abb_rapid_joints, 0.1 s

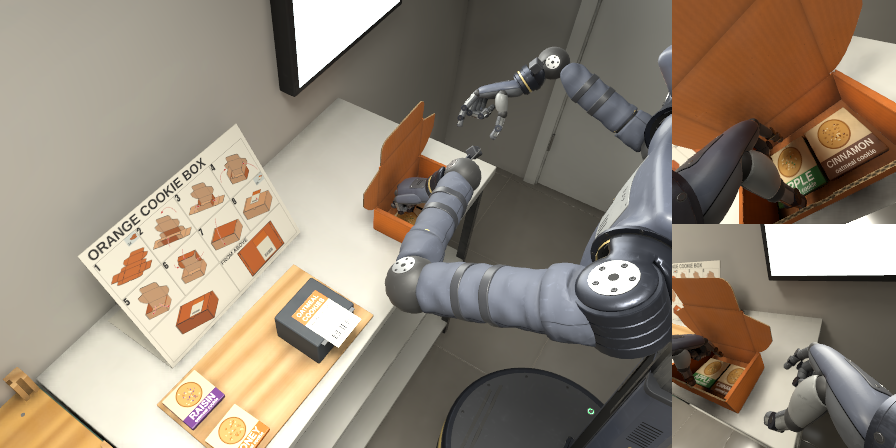R joints -4 37 20 102 78 -73 5, 468 -348 973, -1 65 -76, 100 1 0, 47, tips 15 4 124, 15 89 125, 6 44 74, -10 40 66, -21 39 60. L joints 59 4 -92 87 22 -82 88, 502 -96 889, 0 0 -100, -100 3 0, 59, tips 15 4 125, 15 -97 126, 6 -45 63, -10 -43 56, -22 -42 50. Torso joints 792. Base. Camera 156 757 1962, 35 -53 -78, -85 -53 -2
T_ROB_R: MoveAbsJ [-4.2,36.9,20.4,102.2,77.9,-72.7,4.5], vmax, fine, tool0;
T_ROB_R: g_MoveTo 47.4;
T_ROB_R: Set_thumb [14.9,4.0,124.3];
T_ROB_R: Set_index [15.1,89.1,125.4];
T_ROB_R: Set_middle [6.2,43.7,74.1];
T_ROB_R: Set_ring [-9.8,39.9,66.4];
T_ROB_R: Set_little [-21.5,39.3,60.0];
T_ROB_L: MoveAbsJ [59.0,4.0,-91.6,86.9,22.2,-81.5,87.5], vmax, fine, tool0;
T_ROB_L: g_MoveTo 59.4;
T_ROB_L: Set_thumb [14.8,3.6,125.3];
T_ROB_L: Set_index [14.8,-96.7,126.4];
T_ROB_L: Set_middle [6.2,-44.8,63.0];
T_ROB_L: Set_ring [-10.1,-42.5,55.9];
T_ROB_L: Set_little [-22.0,-42.0,50.5];
Set_torso [792.2];
Set_base [0.0,0.0,0.0];

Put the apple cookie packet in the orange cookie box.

T_ROB_R: MoveAbsJ [-4.1,37.0,20.4,102.2,77.9,-72.7,4.7], vmax, fine, tool0;
T_ROB_R: g_MoveTo 47.0;
T_ROB_R: Set_thumb [14.6,3.9,124.1];
T_ROB_R: Set_index [15.0,89.6,125.2];
T_ROB_R: Set_middle [6.2,43.7,73.4];
T_ROB_R: Set_ring [-9.7,40.0,66.0];
T_ROB_R: Set_little [-21.3,39.3,60.1];
T_ROB_L: MoveAbsJ [62.9,5.1,-89.2,92.6,26.3,-86.9,86.9], vmax, fine, tool0;
T_ROB_L: g_MoveTo 60.2;
T_ROB_L: Set_thumb [14.8,5.6,124.8];
T_ROB_L: Set_index [14.8,-98.7,125.9];
T_ROB_L: Set_middle [6.1,-44.3,67.5];
T_ROB_L: Set_ring [-10.1,-40.5,58.4];
T_ROB_L: Set_little [-21.5,-40.5,53.5];
